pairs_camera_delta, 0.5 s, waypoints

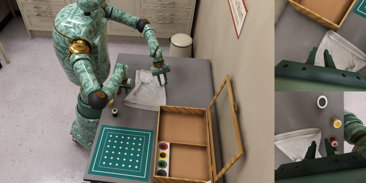R -86 0 1586, 2 54 84, -98 -14 11, 29. L 165 -54 1611, 25 87 44, -96 28 0, 26. Base. Camera 1261, -1 -69 -72

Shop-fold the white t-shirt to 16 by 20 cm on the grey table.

R: position x=+0 y=+4 z=+13 rotation rx=-1.5 ry=+1.3 rz=+1.2 grip=+4 | L: position x=-22 y=-38 z=+35 rotation rx=+3.8 ry=-20.2 rz=-6.7
